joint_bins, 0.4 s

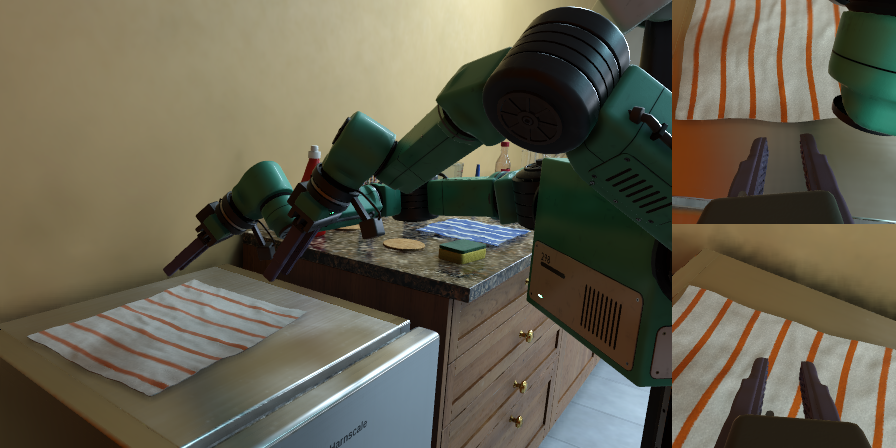R joints 75 57 -79 93 38 -66 68, 656 -356 99, 68 -29 -67, -39 -92 0, 26. L joints 130 -5 -114 95 99 -46 66, 482 -187 146, 45 -31 -84, -57 -82 0, 26. Torso joints 687. Camera 498 581 387, -12 -97 -22, -99 12 4

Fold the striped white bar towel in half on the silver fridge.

123 126 127 123 124 134 130 83 114 120 106 130 86 157 154 84 128
